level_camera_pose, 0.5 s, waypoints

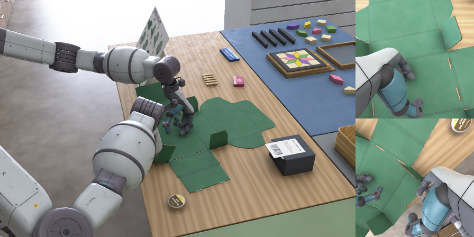R -145 828 1080, -34 41 85, 19 91 -37, 31, tips 23 22 137, 24 94 138, 9 54 93. L -39 914 1201, -31 79 -53, -68 -57 -46, 33, tips 22 -17 145, 24 -86 144, 8 -54 93. Base. Camera 941, -2 58 82, 100 4 0
R464707520466541585519591463031t500500500i500500500m500500500 L490729550469579447432443454033t500500500i500500500m500500500 B500500500

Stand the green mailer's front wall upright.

R481704528466541585520591464032i500502501m499500500 L489734549464575444436437457049t500500501i496466502
